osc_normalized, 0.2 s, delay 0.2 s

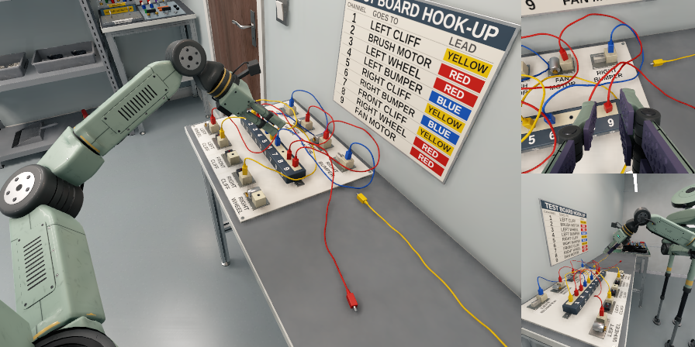R 760 293 189, 62 -34 -71, -48 -88 0, 22. Base. Camera 337 -190 593, 46 59 -66, 77 -64 -4

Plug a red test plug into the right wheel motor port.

[-0.023, -0.217, 0.034, 0.056, 0.241, 0.229, 0.63, 0.000, 0.000, 0.000]
